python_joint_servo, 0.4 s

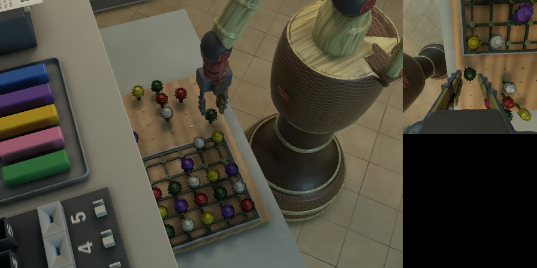R joints 1 5 39 105 0 30 -81, 488 -9 110, 0 0 -100, 98 -18 0, 42. Torso joints 260. Camera 941 637 1272, -28 -43 -86, -86 51 2
arm.servo_j([0.024, 0.094, 0.683, 1.831, 0.007, 0.530, -1.418])
arm.gripper.move(0.042)
torso.move(0.260)

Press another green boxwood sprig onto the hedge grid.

arm.servo_j([0.021, 0.118, 0.698, 1.821, 0.005, 0.502, -1.413])
arm.gripper.move(0.046)
